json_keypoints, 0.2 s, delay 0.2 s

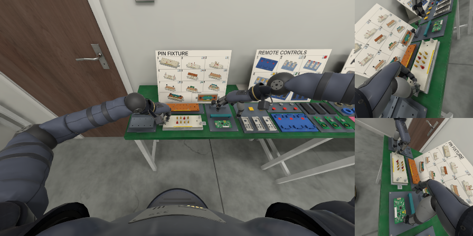R 498 -243 916, 0 0 -100, 56 83 0, 74, tips 15 2 125, 23 91 125, 7 91 125, -10 40 66, -22 39 59. L 489 65 856, 0 0 -100, -72 70 0, 0, tips 16 -37 124, 17 -59 125, 7 -45 63, -10 -43 56, -22 -42 51. Base. Head 0 52. Camera 125 0 1348, 62 0 -79, 0 -100 0
{"right": {"points": [497.8, -242.8, 1036.4, 471.4, -281.5, 916.3, 524.5, -203.8, 916.5], "thumb": [15.2, 2.0, 124.7], "index": [23.4, 91.1, 125.5], "middle": [6.7, 91.1, 125.3], "ring": [-9.7, 40.2, 65.8], "little": [-21.5, 39.4, 59.4]}, "left": {"points": [489.0, 64.3, 975.9, 481.8, 71.7, 855.9, 496.2, 57.7, 855.9], "thumb": [15.9, -37.3, 124.2], "index": [16.6, -59.2, 125.2], "middle": [6.5, -44.7, 62.8], "ring": [-9.9, -42.5, 56.1], "little": [-21.9, -41.5, 51.0]}, "base": [0.0, 0.0, 0.000], "head": [0.000, 0.908]}

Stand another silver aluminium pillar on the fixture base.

{"right": {"points": [497.8, -242.8, 1036.2, 471.4, -281.5, 916.1, 524.4, -203.9, 916.2], "thumb": [15.3, 1.6, 124.2], "index": [22.9, 91.3, 125.4], "middle": [6.8, 90.9, 125.3], "ring": [-9.7, 40.2, 65.7], "little": [-21.4, 39.4, 59.3]}, "left": {"points": [482.6, 68.7, 974.0, 481.2, 72.9, 853.6, 495.5, 59.0, 854.7], "thumb": [17.2, -46.5, 121.1], "index": [17.6, -51.1, 122.8], "middle": [6.5, -44.7, 62.7], "ring": [-10.0, -42.0, 56.4], "little": [-21.6, -41.6, 50.9]}, "head": [-0.002, 0.908]}
